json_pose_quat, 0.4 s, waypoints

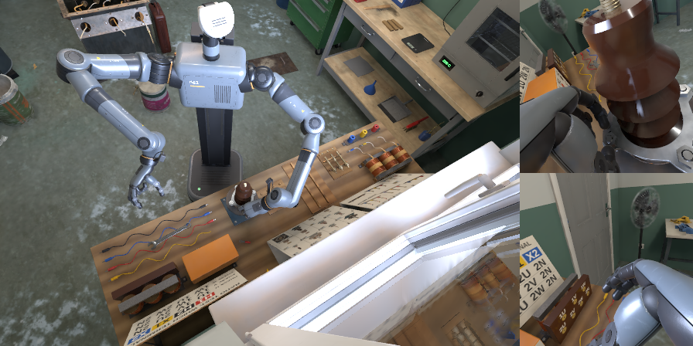R 578 -214 324, 55 34 -77, 52 -86 0, 72, tips 17 2 124, 28 91 125, 6 91 124, -13 40 66. L 543 183 117, -19 -6 -98, -37 93 1, 12, tips 18 -27 108, 26 -66 110, 6 -44 74, -13 -40 66. Base. Camera 987 66 1344, -46 13 -88, 4 99 12
{"right": {"position": [0.578, -0.214, 0.324], "rotation": [0.094, -0.905, -0.252, -0.330], "gripper": 0.072, "thumb": [0.017, 0.002, 0.124], "index": [0.028, 0.091, 0.125], "middle": [0.006, 0.091, 0.124], "ring": [-0.013, 0.040, 0.066]}, "left": {"position": [0.543, 0.183, 0.117], "rotation": [0.099, 0.188, -0.977, 0.012], "gripper": 0.012, "thumb": [0.018, -0.027, 0.108], "index": [0.026, -0.066, 0.110], "middle": [0.006, -0.044, 0.074], "ring": [-0.013, -0.040, 0.066]}, "base": [0.000, 0.000, 0.000]}

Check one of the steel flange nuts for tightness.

{"right": {"thumb": [0.017, 0.003, 0.124], "index": [0.027, 0.091, 0.125]}, "left": {"position": [0.559, 0.170, 0.135], "rotation": [0.098, 0.093, -0.991, 0.003], "gripper": 0.011, "index": [0.025, -0.066, 0.110], "middle": [0.006, -0.044, 0.075]}}
